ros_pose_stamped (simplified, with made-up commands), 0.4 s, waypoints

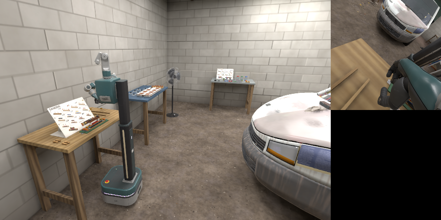R 316 -244 152, 0 -5 -100, -100 -10 1, 17, tips 17 25 106, 17 69 108, 6 44 74, -10 40 66, -21 39 59. Base. Camera -806 1532 768, 18 -93 -33, -98 -19 0
pose: {position: {x: 0.3156, y: -0.2437, z: 0.1516}, orientation: {x: 0.740, y: -0.672, z: 0.016, w: 0.019}}
gripper: {position: 0.0166}
thumb: {thumb_x: 0.0171, thumb_y: 0.0246, thumb_z: 0.1064}
index: {index_x: 0.0173, index_y: 0.0689, index_z: 0.1076}
middle: {middle_x: 0.0064, middle_y: 0.0436, middle_z: 0.0744}
ring: {ring_x: -0.0098, ring_y: 0.0402, ring_z: 0.0658}
little: {little_x: -0.0210, little_y: 0.0394, little_z: 0.0593}
base: {forward: 0.0000, left: 0.0000, turn_left: 0.000}

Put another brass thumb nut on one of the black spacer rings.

pose: {position: {x: 0.3144, y: -0.2431, z: 0.1522}, orientation: {x: 0.740, y: -0.672, z: 0.017, w: 0.019}}
gripper: {position: 0.0164}
thumb: {thumb_x: 0.0174, thumb_y: 0.0243, thumb_z: 0.1064}
index: {index_x: 0.0173, index_y: 0.0687, index_z: 0.1076}
middle: {middle_x: 0.0064, middle_y: 0.0436, middle_z: 0.0738}
ring: {ring_x: -0.0099, ring_y: 0.0400, ring_z: 0.0657}
little: {little_x: -0.0207, little_y: 0.0394, little_z: 0.0593}
base: {forward: 0.0427, left: -0.0474, turn_left: -0.114}
